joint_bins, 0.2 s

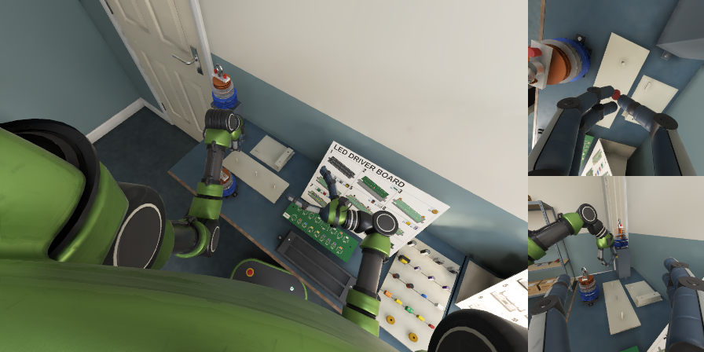R joints 4 -16 110 91 -102 4, 417 -12 298, 53 85 0, 85 -53 0, 126, tips 0 -75 146, 12 74 147, -12 74 147. L joints 11 6 107 8 -73 168, 552 297 184, 1 0 -100, 100 -2 1, 1, tips 0 11 144, 12 -11 147, -12 -4 144. Torso joints 739. Camera 93 22 925, 43 15 -89, 33 -94 0

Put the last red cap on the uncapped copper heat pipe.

128 128 128 128 128 128 255 128 128 128 128 128 128 128 128 128 134 112 157 127 115 130 0 128 128 128 128 128 128 128 128 128 128
